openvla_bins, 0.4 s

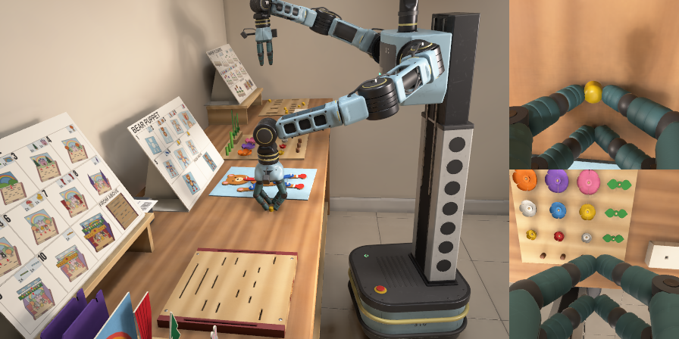R 47 -437 1695, 10 93 36, 10 -37 92, 0, tips 19 -5 130, 19 8 130, -19 6 131, -19 -7 130. L 50 99 1237, 8 92 39, -99 2 15, 11, tips 19 13 131, 19 -14 131, -19 -6 131, -19 7 131. Base. Camera 1343, -7 -93 -37

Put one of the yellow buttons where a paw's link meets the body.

128 128 128 128 128 128 0 128 128 128 128 128 128 128 128 128 128 128 128 128 126 127 128 128 128 0 128 128 128 128 128 128 128 128 128 128 128 128 128 128 128
